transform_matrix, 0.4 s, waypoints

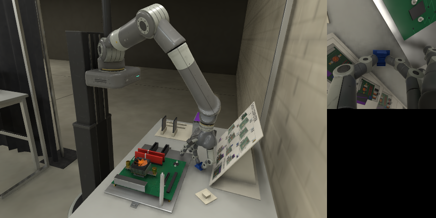R 606 -162 32, -3 3 -100, -79 61 4, 16, tips 0 -21 175, 30 101 173, 0 18 177, -30 105 172. Base. Camera 674 -950 566, -29 89 -34, 95 32 3
matrix: -0.610 -0.792 -0.029 0.606 -0.792 0.610 0.027 -0.162 -0.003 0.039 -0.999 0.032; gripper: 0.016; thumb: 0.000 -0.021 0.175; index: 0.030 0.101 0.173; middle: 0.000 0.018 0.177; ring: -0.030 0.105 0.172
base: 0.000 0.000 0.000

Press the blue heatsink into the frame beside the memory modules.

matrix: -0.824 -0.567 0.011 0.570 -0.567 0.824 0.017 -0.177 -0.019 0.008 -1.000 0.075; gripper: 0.001; thumb: 0.000 -0.003 0.168; index: 0.030 0.095 0.176; middle: 0.000 -0.009 0.165; ring: -0.030 0.102 0.173
